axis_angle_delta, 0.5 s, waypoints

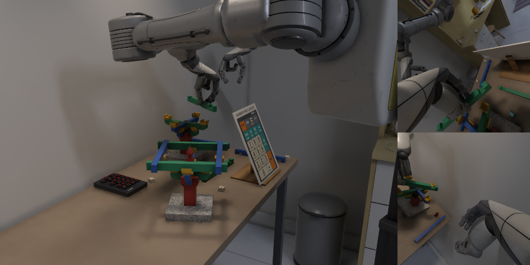R 746 -315 1042, 0 1 -100, 83 56 0, 36, tips 14 25 134, 26 77 135, 7 77 135, -11 43 71. L 651 -77 1005, 21 -5 -98, 25 97 0, 9, tips 16 -37 134, 25 -62 135, 7 -62 135, -11 -47 60. Base. Camera -316 814 1288, 72 -64 -29, -66 -75 0

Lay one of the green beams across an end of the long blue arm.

right position: 0.0 0.1 0.0; rotation: -0.41 -0.01 -0.91 0.1; gripper: 3.6; thumb: 0.0 0.0 0.0; middle: 0.0 0.0 0.0; ring: 0.0 0.0 -0.1
left position: 4.3 -2.9 -0.5; rotation: 0.01 -0.04 1.00 21.4; gripper: 0.0; thumb: -0.1 -1.3 -0.4; index: -0.1 0.6 -0.2; middle: 0.0 0.6 -0.3; ring: 0.0 0.1 0.0
base: 0.0 0.0 0.1
